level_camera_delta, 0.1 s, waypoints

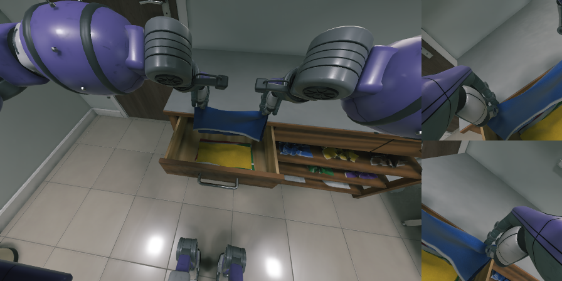R 161 297 298, 0 100 2, 13 -2 99, 0, tips 18 49 120, 24 60 126, 4 56 124, -13 53 122. L -26 296 325, 1 100 2, -18 2 -98, 0, tips 17 -48 121, 22 -59 126, 4 -55 124, -13 -52 122. Base. Head 8 56. Camera 1225, 0 83 56, 100 0 0

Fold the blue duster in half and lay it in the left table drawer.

R495528470500501500500t501518490i496481492m501495498 L495528467500501500500t502480489i498520491m500505497r500499500 B500499500 E500499
